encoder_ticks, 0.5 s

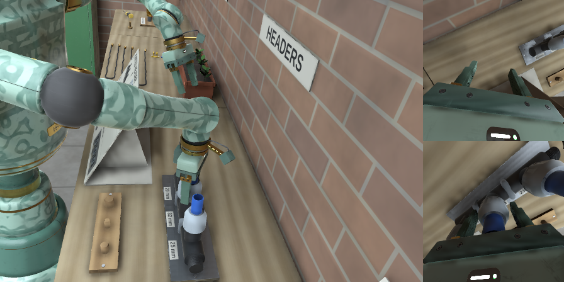R joints 90 5 -112 66 -108 80 41, 519 -29 99, 1 -1 -100, -6 -100 1, 70. L joints 108 81 -115 131 -131 69 20, 413 323 212, 41 -13 -90, -29 -96 0, 70. Torso joints 403. Base. Camera 630 -683 672, -10 84 -54, 97 19 12
3069,2108,771,2793,815,2961,2513,70,3275,2968,734,3534,558,2833,2273,70,403,0,0,2048

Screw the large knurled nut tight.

3096,2101,724,2800,871,2922,1749,71,3275,2968,734,3534,558,2833,2274,70,403,0,0,2048
